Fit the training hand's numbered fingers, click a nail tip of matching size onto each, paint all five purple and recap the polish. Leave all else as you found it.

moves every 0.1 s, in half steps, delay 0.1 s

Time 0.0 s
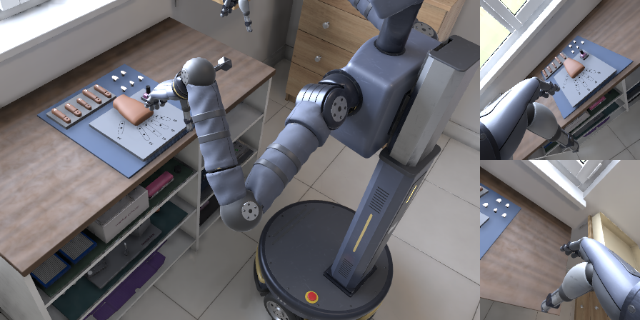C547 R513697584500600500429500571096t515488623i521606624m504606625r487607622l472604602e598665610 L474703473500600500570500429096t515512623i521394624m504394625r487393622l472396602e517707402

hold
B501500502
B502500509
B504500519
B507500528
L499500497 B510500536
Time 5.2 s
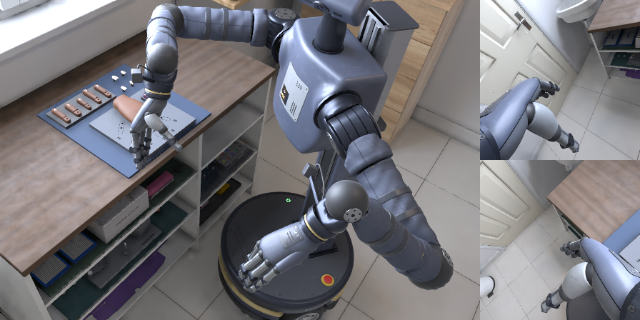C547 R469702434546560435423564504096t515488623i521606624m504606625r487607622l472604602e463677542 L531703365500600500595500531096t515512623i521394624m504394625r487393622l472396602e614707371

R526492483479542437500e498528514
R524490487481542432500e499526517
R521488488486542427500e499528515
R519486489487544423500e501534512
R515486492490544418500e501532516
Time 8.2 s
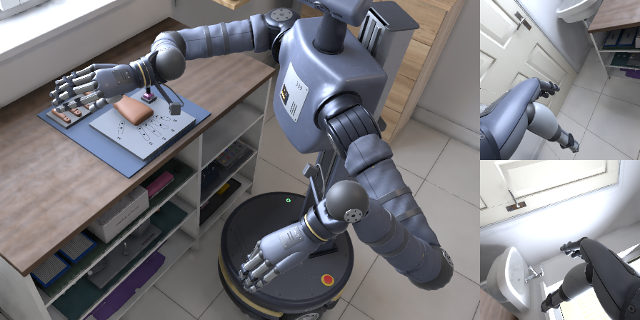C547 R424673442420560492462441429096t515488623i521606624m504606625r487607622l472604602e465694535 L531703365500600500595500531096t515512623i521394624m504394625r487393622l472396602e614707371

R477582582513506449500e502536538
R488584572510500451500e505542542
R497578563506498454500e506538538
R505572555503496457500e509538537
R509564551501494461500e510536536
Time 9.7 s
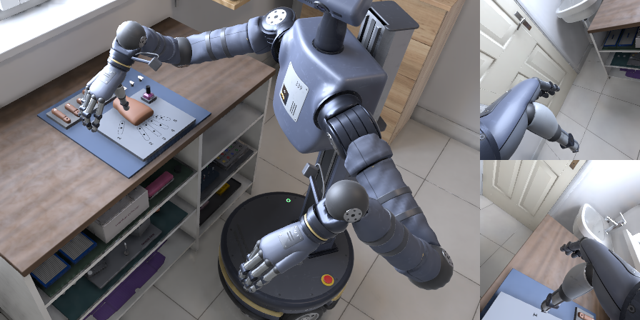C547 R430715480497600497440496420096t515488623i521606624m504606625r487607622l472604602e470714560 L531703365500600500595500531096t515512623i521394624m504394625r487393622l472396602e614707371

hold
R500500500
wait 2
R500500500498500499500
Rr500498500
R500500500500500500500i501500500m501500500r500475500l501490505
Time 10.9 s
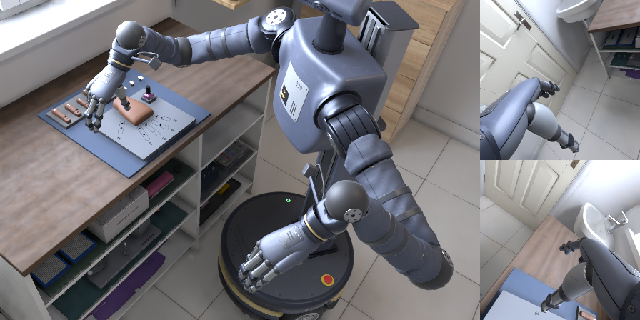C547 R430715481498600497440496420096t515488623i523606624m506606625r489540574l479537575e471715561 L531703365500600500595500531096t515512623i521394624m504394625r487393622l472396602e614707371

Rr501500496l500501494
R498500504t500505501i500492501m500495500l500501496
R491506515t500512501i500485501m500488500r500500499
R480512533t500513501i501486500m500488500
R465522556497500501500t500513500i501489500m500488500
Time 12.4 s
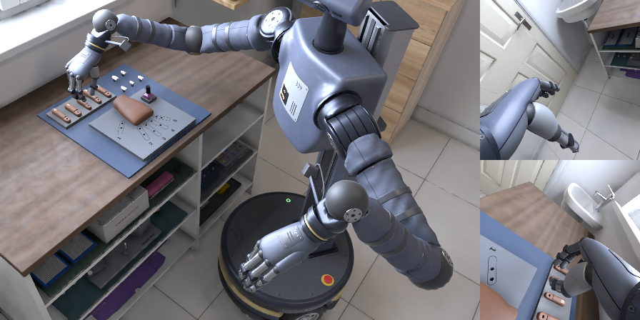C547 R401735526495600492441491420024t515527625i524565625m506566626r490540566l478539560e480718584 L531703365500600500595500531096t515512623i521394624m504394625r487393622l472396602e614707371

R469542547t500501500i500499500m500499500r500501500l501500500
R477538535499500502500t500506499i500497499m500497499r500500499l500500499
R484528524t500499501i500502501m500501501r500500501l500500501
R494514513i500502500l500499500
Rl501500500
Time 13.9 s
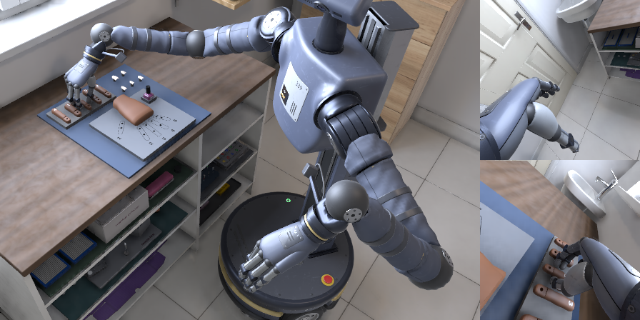C547 R394752537494599491441489420021t515529625i524565625m507565625r490540566l479539560e483722585 L531703365500600500595500531096t515512623i521394624m504394625r487393622l472396602e614707371

hold
Rt500506500i500496500m500495500
hold
Rt500506500i500496500m500495500
Ri500496500m500495500
Rt500500499i500496500m500500499
Rt500505499i500499500m500498499r500500499
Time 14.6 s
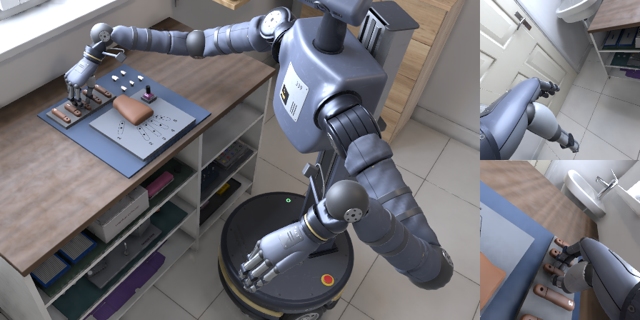C547 R394752537494599491441489420012t515533625i524561625m507560626r490540566l479539560e483722585 L531703365500600500595500531096t515512623i521394624m504394625r487393622l472396602e614707371

Rt501510497i499499499m499497498r500500497l500500498
Rt501512497i499499499m499495499l500500497
Ri499497499r500500497
Ri500496499m500495498r500500497l501500497
R498498499t500509497r500500497
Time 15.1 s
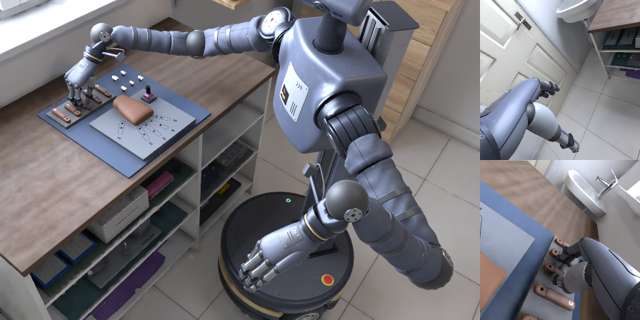C547 R394752537494599491441489420010t515535625i523560625m506560626r490540563l479539557e483722585 L531703365500600500595500531096t515512623i521394624m504394625r487393622l472396602e614707371

R500490500r500500497l501501498
R503476499r500500497l500500498
R510456498500498500500
R523442498500496500500r500501498l500500498
R549444494500490500500
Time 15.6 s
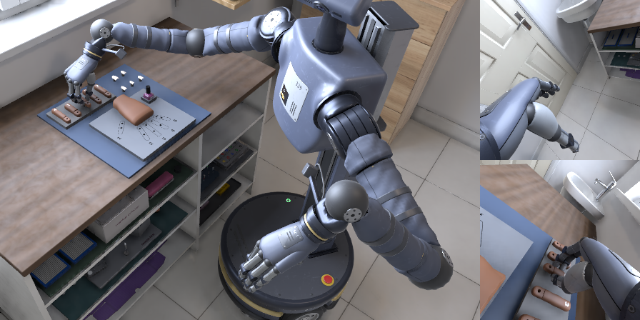C547 R395747536494599491441489420010t515535624i524560625m506560625r490540559l479539553e483721586 L531703365500600500595500531096t515512623i521394624m504394625r487393622l472396602e614707371

R573456490500486500500
R587474488500482500500r500501499l500501499
R597492486499480497500
R600500485499480497500
R602502486498480499500r499501499l500501499
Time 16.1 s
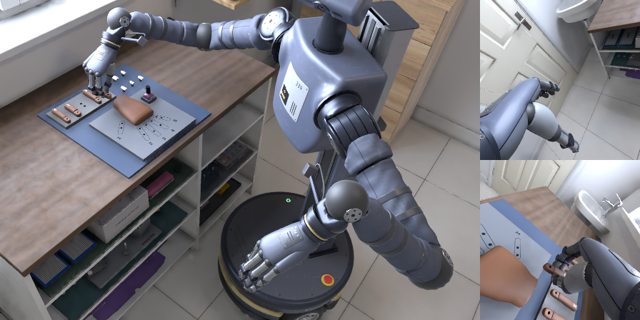C547 R415737534495599491452489413010t515535624i524560625m506560625r490541557l479541552e490721596 L531703365500600500595500531096t515512623i521394624m504394625r487393622l472396602e614707371

R602500486498480499500
R600500485499480497500
R600500485499480497500
R597506486501480498500
R587520488501484498500
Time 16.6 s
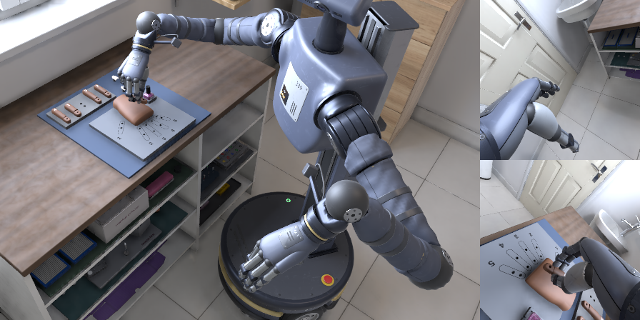C547 R443737529497599489469489406010t515535624i524560625m506560625r490542556l478542551e503721608 L531703365500600500595500531096t515512623i521394624m504394625r487393622l472396602e614707371

R571530489498488499500
R540530495
R512524499
R500514500
R498504499501498498500
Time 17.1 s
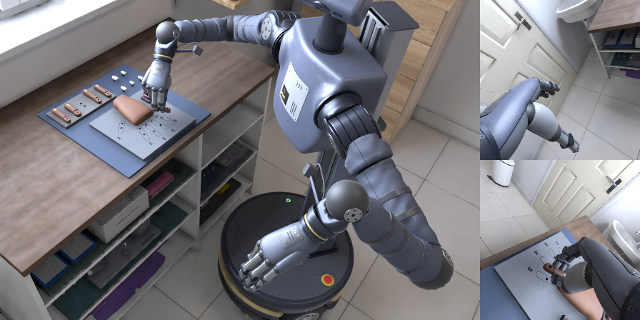C547 R458743527498599489478489403010t515535624i524560625m506560625r490542556l478542551e511722613 L531703365500600500595500531096t515512623i521394624m504394625r487393622l472396602e614707371

hold
R500500500500500500500
hold
hold
R501510503502498501500
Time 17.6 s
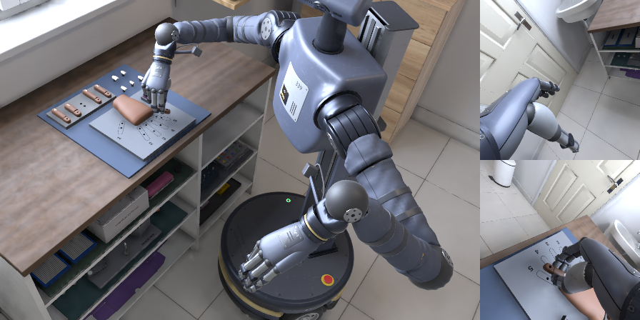C547 R458744527499599489478489403010t515535624i524560625m506560625r490542556l478542551e511722612 L531703365500600500595500531096t515512623i521394624m504394625r487393622l472396602e614707371

R501522503501496503500
R501524503501496503500
R501520503
R500516500
R500512500
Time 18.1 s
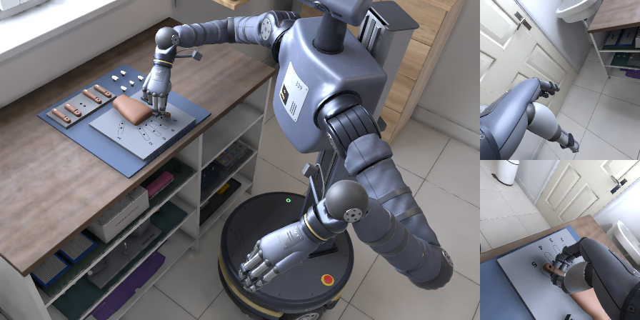C547 R458749528498599490481490402010t515535624i524560625m506560625r490542556l478542551e513723613 L531703365500600500595500531096t515512623i521394624m504394625r487393622l472396602e614707371

hold
hold
hold
R500502500
R500504500
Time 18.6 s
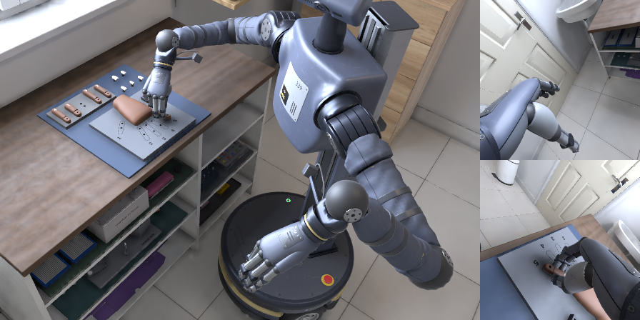C547 R458750528497599490481490402010t515535624i524560625m506560625r490542556l478542551e513723613 L531703365500600500595500531096t515512623i521394624m504394625r487393622l472396602e614707371

R500506500
R500506500
R500504500i499496498r500501499
hold
hold
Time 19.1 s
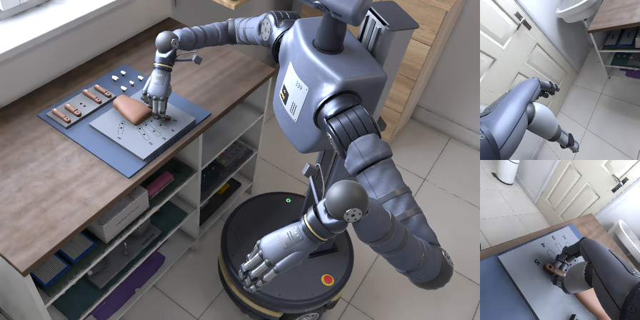C547 R458752528497599490481490402010t515534624i524560625m506560625r490542556l478542551e514724612 L531703365500600500595500531096t515512623i521394624m504394625r487393622l472396602e614707371

hold
Rt500505499i500498500m500498499
Rt500499500i500500501m500499500
Rt500498500i500501500m500501500
R500500500t500497500i500503500m500503500
Rt500497500i500504500m500504500
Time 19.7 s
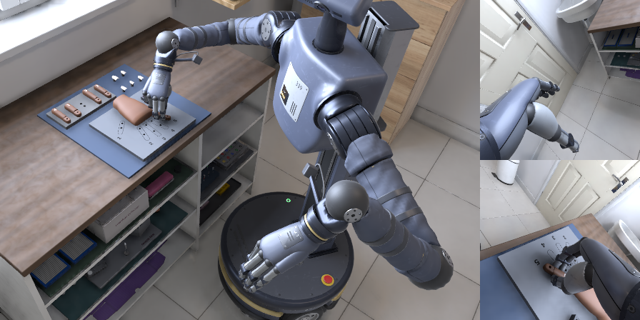C547 R458751528497599490481490402013t515532625i524561625m506561626r490543556l478542551e514724612 L531703365500600500595500531096t515512623i521394624m504394625r487393622l472396602e614707371

Rt500497500i500503500m500504500
Rt500497500i500500499
Rt500497500
Ri500499500
Rt500498500
R499492502
R497476501
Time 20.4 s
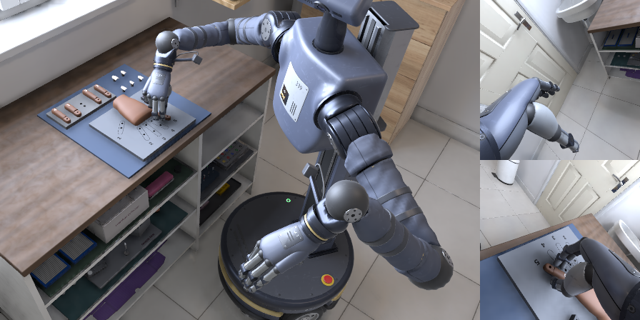C547 R458751528497599490481490402020t515529624i524563625m506565625r490543556l478542551e514724612 L531703365500600500595500531096t515512623i521394624m504394625r487393622l472396602e614707371

R481456498500502500500i500501500r500499504l500499503
R454442494501508498500
R426452492501512498500i500502500r500498506l501498506
R406476489503516499500r500499504l501499503
R395494488503518499500r500500504
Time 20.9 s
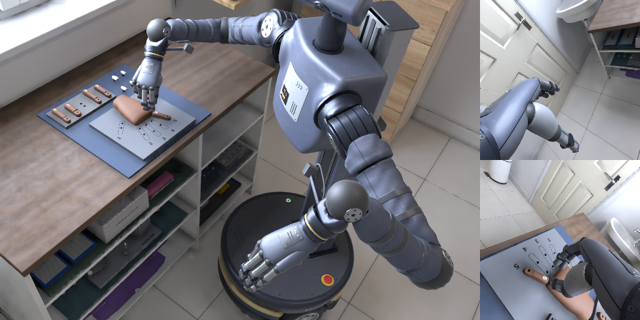C547 R448741527498600491476490403022t515528624i524564625m506565625r490541560l478540554e504722608 L531703365500600500595500531096t515512623i521394624m504394625r487393622l472396602e614707371

R393500487503518499500r500500503l500500502
R393500487503520499500
R393500487502520501500r500500502
R393502487502518501500l500500502
R392502489504518502500r500500501
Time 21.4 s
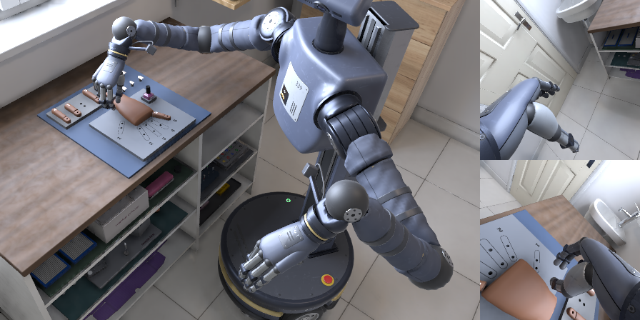C547 R419740524498600493459493409022t515528624i524565625m506565625r490541565l478539558e488722592 L531703365500600500595500531096t515512623i521394624m504394625r487393622l472396602e614707371

R392502489504520502500l501500501
R392502489502520501500
R400510488502518501500t500501500
R410526489502514501500
R435534494502510501500
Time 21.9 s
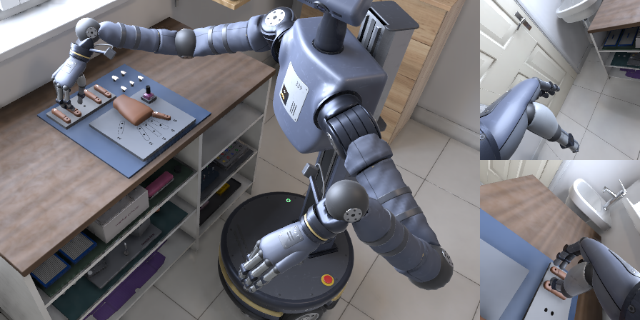C547 R390741521499600495444496417022t515528624i524565625m506565625r490541566l479539559e473714572 L531703365500600500595500531096t515512623i521394624m504394625r487393622l472396602e614707371

R470532499
R493522501501502503500
hold
hold
R500502500
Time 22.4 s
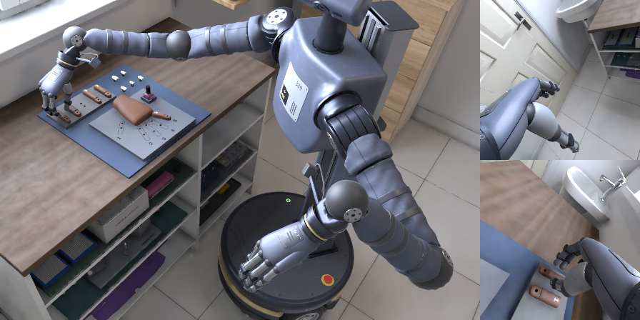C547 R382747520498600496440496420021t515529624i524565625m506565625r490541566l479539559e470711564 L531703365500600500595500531096t515512623i521394624m504394625r487393622l472396602e614707371

hold
hold
R502512501t500499500m500501500
R502522501
R500526500
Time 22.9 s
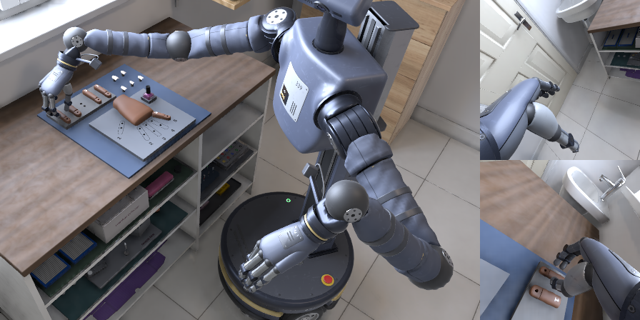C547 R382748520498600497440496420022t515529624i524565625m506565625r490541566l479539559e470712564 L531703365500600500595500531096t515512623i521394624m504394625r487393622l472396602e614707371

R500522500
hold
hold
R500500500
hold
